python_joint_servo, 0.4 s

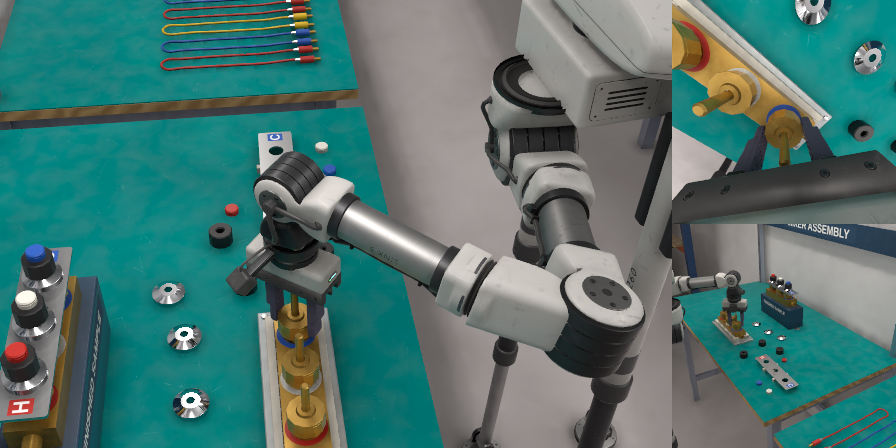R joints -81 95 77 125 78 98 89, 603 116 77, 0 0 -100, 71 -70 0, 46. Torso joints 576. Base. Camera 747 893 959, -18 -72 -67, -97 25 0
arm.servo_j([-1.410, 1.654, 1.342, 2.186, 1.364, 1.707, 1.548])
arm.gripper.move(0.046)
torso.move(0.576)
base.move(0.000, 0.000, 0.000)

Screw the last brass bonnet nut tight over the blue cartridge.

arm.servo_j([-1.412, 1.664, 1.352, 2.185, 1.362, 1.698, 2.456])
arm.gripper.move(0.036)
